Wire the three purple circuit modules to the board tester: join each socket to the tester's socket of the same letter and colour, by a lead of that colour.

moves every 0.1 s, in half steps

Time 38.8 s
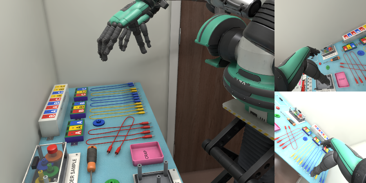C525 R496567490501600500406501465096t515488623i521606624m504606625r487607622l472604602e595525535 L488548402500600500593500536096t515512623i521394624m504394625r487393622l472396602e556523342

hold
Lm500502500
Li498500500m500519499r500511501l500502501
Li496500500m500544485r500542494l502524507
Li495500500m502554462r502563467l506554496
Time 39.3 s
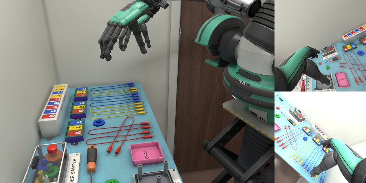C525 R496567490501600500406501465096t515488623i521606624m504606625r487607622l472604602e595525535 L488548402500600500593500536091t515512623i519394624m504418622r487412622l472404606e556523342

Lm502539457r503549448l507560468
Li498500500m502516471l504536455
Ll501509466
Lm500501494l500499488
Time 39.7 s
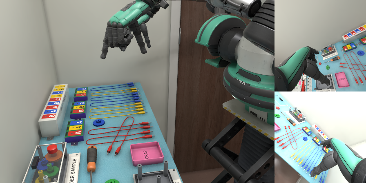C525 R496567490501600500406501465096t515488623i521606624m504606625r487607622l472604602e595525535 L488548402500600500593500536071t515512623i515395624m506456580r490461572l478463569e556523342

Lm500500495r500499495l501500495
R502494499 L502494499l501500497
R503484501e496502512 L503482501l500499497e492506503
R503468501e492494520 L503466501e489504506
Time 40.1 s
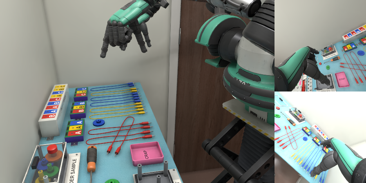C525 R497566490501600500406501465096t515488623i521606624m504606625r487607622l472604602e594526536 L488546402500600500593500536072t515512623i515394624m506457574r490460566l479461560e556523342

R503456501499500503500e493480522 L503454503501500502500e493494509
R503450501e490470519 L504448501e496484512
R503446501e489466517 L503446501e498478513
R500450500e490464514 L500452500e500474513
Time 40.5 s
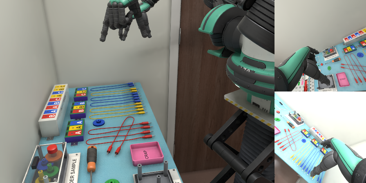C525 R497555490500600499406500465096t515488623i521606624m504606625r487607622l472604602e592521540 L489535402499600500593501535072t515512623i515394624m506457574r490460566l479461560e555520344

R500456500e491462512 L499458498e502474512
R500458500e493460511 L499460498e503472509
R500456500e493458509 L500456500e504470511
R500456500e493460509 L500458500e502470512
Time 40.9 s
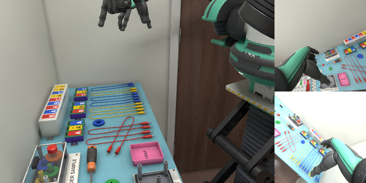C525 R497545490500600499406500465096t515488623i521606624m504606625r487607622l472604602e591512542 L489526402499600500593501536072t515512623i515394624m506457574r490460566l479461560e556514347

R500456500e492460507 L500458500e502472512
R497456499e492460507 L497458499e502472512
R497460499e492460507 L497460499e502474512
R499460498e494460506 L497460499e500474513
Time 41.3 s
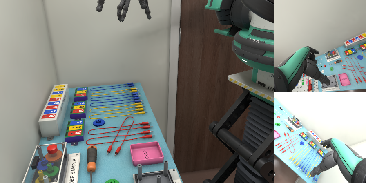C525 R497536490500600499406500465096t515488623i521606624m504606625r487607622l472604602e589504544 L488517402499600500594501535072t515512623i515394624m506457574r490460566l479461560e556508349

R500460500e496458506 L499462498e500478513
R500468500e495458504 L500470500e498484511
R499482498499500498500e497470503 L498482501500500500500e496498512
Re496488501 Le495508510
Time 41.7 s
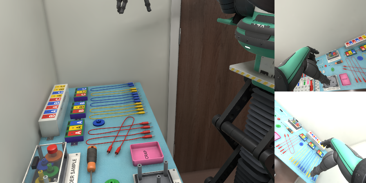C525 R497530490501600499406500465096t515488623i521606624m504606625r487607622l472604602e589496545 L488510402499600500594501535072t515512623i515394624m506457574r490460566l479461560e556505351

hold
hold
R500496500
hold
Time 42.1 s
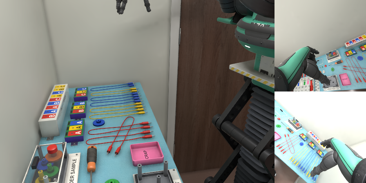C525 R496530490501600499406501465096t515488623i521606624m504606625r487607622l472604602e588496545 L488511402500600500593500535072t515512623i515394624m506457574r490460566l479461560e555506352

R502502499502500499500 L507496495t500496501i500503501
R503516497504498494500 L516496486502502499500t500491502i500509502e510498475
R506534494507496489500 L531498474504504501500t500489501i500511501e517494452
R511558490511492483500 L550502456506506500500t500488500i500512499e534486422
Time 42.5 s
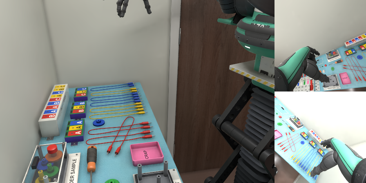C525 R497533489504600501407504464096t515488623i521606624m504606625r487607622l472604602e586496545 L490511400500600501594500535062t515506625i515401626m506457574r490460566l479461560e557506347

R519574487515488477500 L566508442507508502500t500490495i500511492e553482398
R529596487519486470500 L581526428509510501500t500490490i500513485e577484379
R536604487519484465500 L589538421513510500500t501489484i501511485e592502378
R543612491519482463500 L591550416514512497500t500491487i501510491e598536384
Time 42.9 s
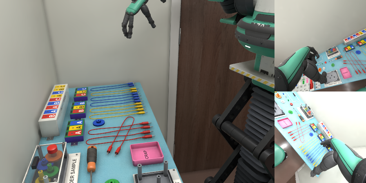C525 R504553487525596515415529457096t515488623i521606624m504606625r487607622l472604602e578497545 L507515386498600508596500528034t516488615i516421611m506457574r490460566l479461560e572504323

R550614492519480463500 L588564413512514498500t500489492i501510497e610562397
R558614496519478463500 L581572411513514500500t501490497i501510499e626568408
R563608498515478465500 L576576411513512500500t502490499i501506500e641568424
R573608501512480464500 L571584408513512500500t501494500i500501500
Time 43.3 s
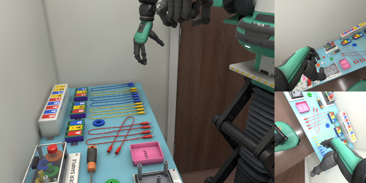C525 R516577487545583532434556450096t515488623i521606624m504606625r487607622l472604602e567503544 L524530368499598518598498519016t517476607i517433608m506457574r490460566l479461560e598517303

R575602503511480466500 L566584410513512500500t500497498i501507497m500500499r500500499l500500499
R580602503509480467500 L564588413513514500500t499505500i500503500m500500501r499500500l501500500
R582600504507480468500 L563590416511514500500t499500500m500500501r500500501
R583598506506482468500 L564592419511512500500t500498500i500502500r500500501
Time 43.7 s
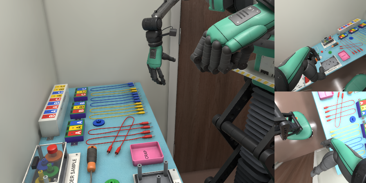C525 R532595488558569544455572447096t515488623i521606624m504606625r487607622l472604602e559512543 L536546352500597525599497510014t517475606i518436607m506457574r490460566l479461559e635520299

R585596506502484471500 L570594428513512500500t501487495i502511494m500500497r500499498l500500498
R585596506500488477500 L577596436513512502500t501498500i500499500m500499500r500500499l500501500e609450544
R582598504497492480500 L584594444511512502500r500500501l500500501
R578600504496496484500 L590592455511510502500t500504502m500500502r500500501l500500501
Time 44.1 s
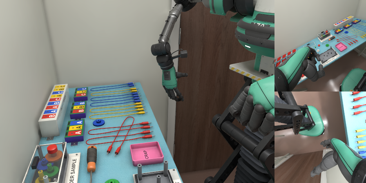C525 R553618490566555552478580444096t515488623i521606624m504606625r487607622l472604602e556524541 L554569337502594535600498500008t518469606i518437607m506456574r490460566l479461559e659510307

R574604505496500489500 L593592464511510500500
R566608506496506495500 L589586470509512501500
R555614510496510501500 L580576475509512501500
R542618517501514508500 L563564480507510502500e527514516
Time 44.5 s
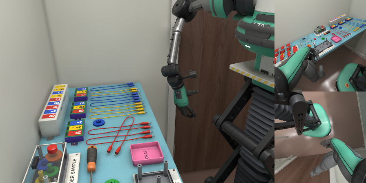C525 R567640491570552549481580443096t515488623i521606624m504606625r487607622l472604602e556537539 L572587331504591542600499493010t517471606i518435608m506457575r490460566l479461560e669506314

R530620523503518514500 L548550485504508501500e519518510
R518620532505522519500 L532534488504506499500
R510620539508522523500 L520520491504504499500
R504618547511522526500 L507510495
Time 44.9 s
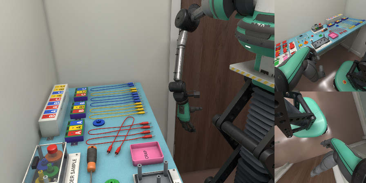C525 R572666497571558541464579450096t515488623i521606624m504606625r487607622l472604602e559549536 L580595328505589545599500489010t517471606i518435608m506457575r490460566l479461560e671510315

R504616552514524527500
R505614556516524526500 L500500500
R513614553518524526500
R523616545517522524500e539576450
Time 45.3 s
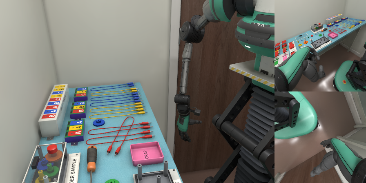C525 R574691508566566536443575467096t515488623i521606624m504606625r487607622l472604602e566562530 L580595328505589545599500489010t517471606i518435608m506457575r490460566l479461560e671510315

R537614527516520522500e547584434
R550608492512516517500e554586419
R562596461507512512500
R557576435501506508500
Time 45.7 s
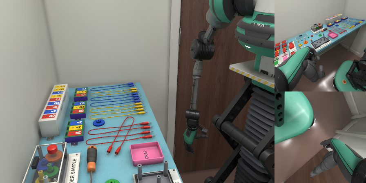C525 R582712509563570534433571480096t515488623i521606624m504606625r487607622l472604602e576580513 L580596328505589545599500489010t517471606i518435608m506457575r490460566l479461560e671510315

R549554425495502504500
R534536428494500502500
R524524442494500502500
R515514460
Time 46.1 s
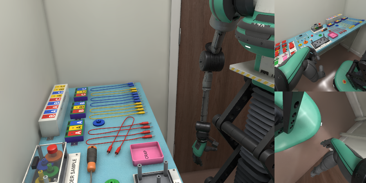C525 R592723493562572531430569479096t515488623i521606624m504606625r487607622l472604602e582588498 L580595328505589545599500489010t517471606i518435608m506457575r490460566l479461560e671510315

R510508475498500501500
hold
R501500496
hold
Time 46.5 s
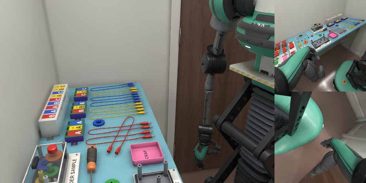C525 R593724489562573530430568478096t515488623i521606624m504606625r487607622l472604602e583589495 L580595328505589545599500489010t517471606i518435608m506457575r490460566l479461560e671510315

hold
R500500500 B500499499
B502497493
B505493482
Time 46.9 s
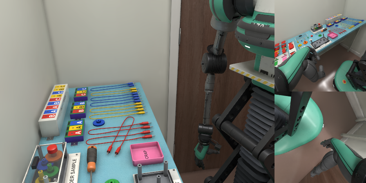C525 R593724490562573529430568479096t515488623i521606624m504606625r487607622l472604602e583589495 L579595329506589545599500488010t517471606i518435608m506457575r490460566l479461560e670510315

B509488470
B512482459
B515478449
B516474440
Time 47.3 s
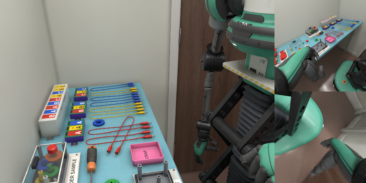C525 R594724497565573521428568488096t515488623i521606624m504606625r487607622l472604602e584589503 L559596339511589544597500475010t517471606i518435608m506457575r490460566l479461560e651510314

B518471433
B519468427
B521466423
B521465420
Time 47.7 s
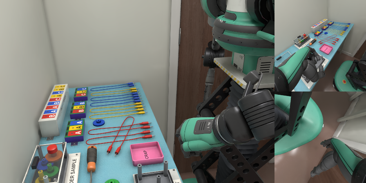C525 R598724510568573506427568504096t515488623i521606624m504606625r487607622l472604602e590589517 L529596363521589540589500455010t517471606i518435608m506457575r490460566l479461560e615510318

B522464419
B521465419
B521466422
B520468426
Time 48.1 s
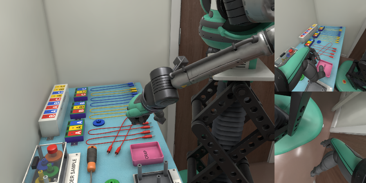C525 R605724521568573490430568521096t515488623i521606624m504606625r487607622l472604602e599589530 L504595395530589534576500435010t517471606i518435608m506457575r490460566l479461560e576510331

B518471433
B516474440
B514478448
B512482458
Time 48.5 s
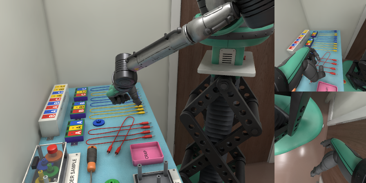C525 R612724529565573479434568532096t515488623i521606624m504606625r487607622l472604602e607589539 L491595421535589529564499423010t517471606i518435608m506457575r490460566l479461560e550510347

B509487469
B506492481
B502497492
hold
